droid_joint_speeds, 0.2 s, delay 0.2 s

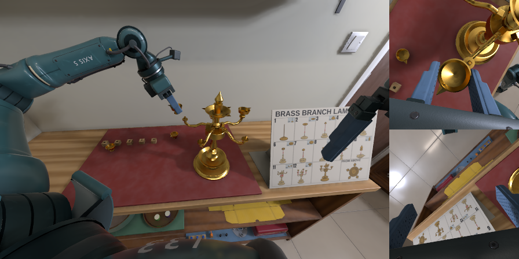R joints 139 43 -100 115 -48 97 -109, 320 -148 342, 0 0 -100, 0 100 0, 110. L joints 122 71 -100 113 -73 79 2, 445 273 279, 33 -28 -90, -66 -75 -1, 40. Torso joints 346. Base. Head 26 37. Camera 108 38 488, 72 35 -60, 44 -90 0

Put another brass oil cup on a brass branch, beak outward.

[0.00, 0.00, 0.00, 0.00, 0.00, 0.00, 0.00, 0.00, 0.01, 0.04, 0.07, 0.18, 0.08, 0.00, 0.10, 0.99, 0.000, 0.000, 0.000, 0.00, 0.00, 0.00]
